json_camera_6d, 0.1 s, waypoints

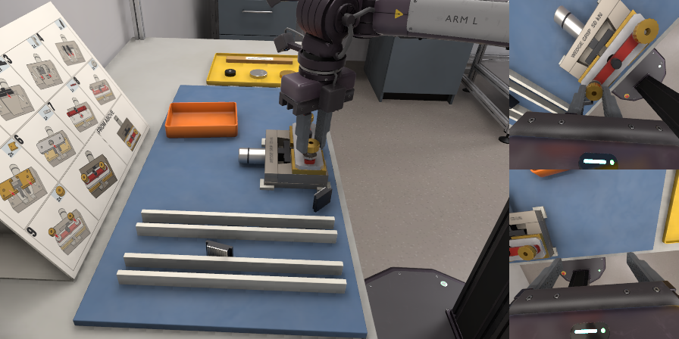R 119 -210 849, -2 81 59, 5 -58 81, 110. L 95 -46 666, -2 81 58, 86 -28 43, 27. Base. Camera 450, 2 -81 -59
{"right": {"position": [0.119, -0.210, 0.849], "rotation": [-0.999, -0.043, 0.033, 0.052, -0.585, 0.810], "gripper": 0.110}, "left": {"position": [0.095, -0.046, 0.666], "rotation": [-0.513, -0.512, 0.690, 0.858, -0.284, 0.427], "gripper": 0.027}, "base": [0.000, 0.000, 0.000]}

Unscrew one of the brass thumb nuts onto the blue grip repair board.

{"right": {"position": [0.120, -0.210, 0.849], "rotation": [-0.999, -0.044, 0.032, 0.052, -0.585, 0.809], "gripper": 0.110}, "left": {"position": [0.095, -0.046, 0.666], "rotation": [-0.508, -0.509, 0.695, 0.861, -0.281, 0.424], "gripper": 0.000}, "base": [0.000, 0.000, 0.000]}
